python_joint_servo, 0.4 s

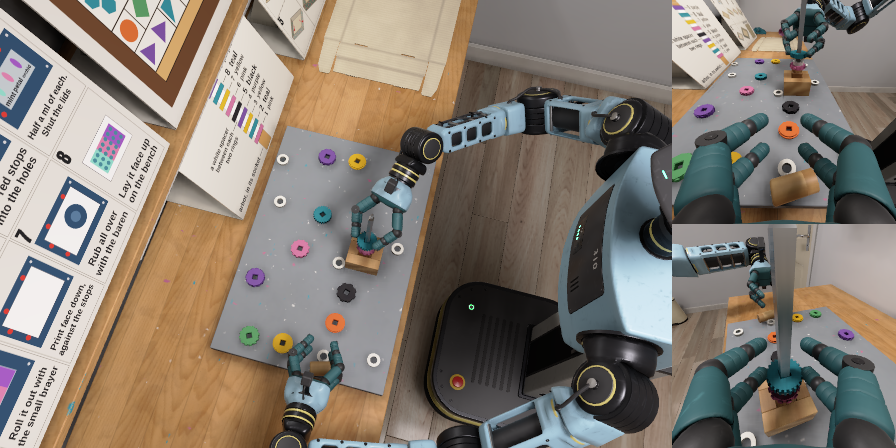R joints 28 35 -39 106 85 -47 47, 497 4 145, 27 89 -37, 96 -29 0, 34, tips 19 -25 131, 19 25 131, -19 27 131, -19 -26 131. L joints 36 32 -8 56 98 -101 -1, 531 245 108, 0 -93 -38, -100 -1 1, 32, tips 19 25 131, 19 -24 131, -19 -24 131, -19 24 131. Torso joints 684. Base. Camera 463 433 1264, 9 -37 -93, -97 -26 1
right.servo_j([0.482, 0.610, -0.679, 1.851, 1.489, -0.815, 0.824])
right.gripper.move(0.034)
right.move_thumb(0.019, -0.025, 0.131)
right.move_index(0.019, 0.025, 0.131)
right.move_middle(-0.019, 0.027, 0.131)
right.move_ring(-0.019, -0.026, 0.131)
left.servo_j([0.634, 0.551, -0.140, 0.982, 1.715, -1.769, -0.010])
left.gripper.move(0.032)
left.move_thumb(0.019, 0.025, 0.131)
left.move_index(0.019, -0.024, 0.131)
left.move_middle(-0.019, -0.024, 0.131)
left.move_ring(-0.019, 0.024, 0.131)
torso.move(0.684)
base.move(0.000, 0.000, 0.000)

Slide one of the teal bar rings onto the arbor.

right.servo_j([0.465, 0.605, -0.684, 1.833, 1.490, -0.802, 0.794])
right.move_middle(-0.019, 0.003, 0.123)
right.move_ring(-0.019, -0.004, 0.124)
left.servo_j([0.635, 0.552, -0.138, 0.988, 1.717, -1.771, -0.003])
left.gripper.move(0.033)
left.move_middle(-0.019, -0.025, 0.131)
